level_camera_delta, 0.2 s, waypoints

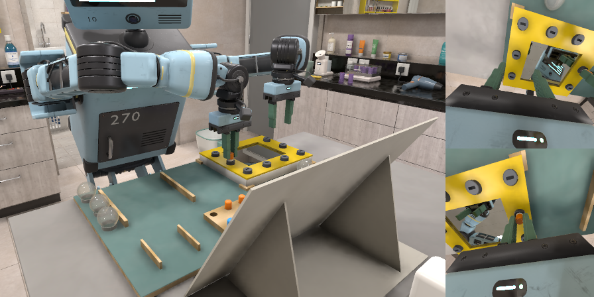R 21 346 846, 1 100 0, -79 1 -61, 15. L 175 294 971, 0 100 0, -80 0 -61, 57. Base. Camera 420, 0 37 93, 100 0 0

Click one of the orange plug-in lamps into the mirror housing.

R500501500500499500517 L500501500 B500500500
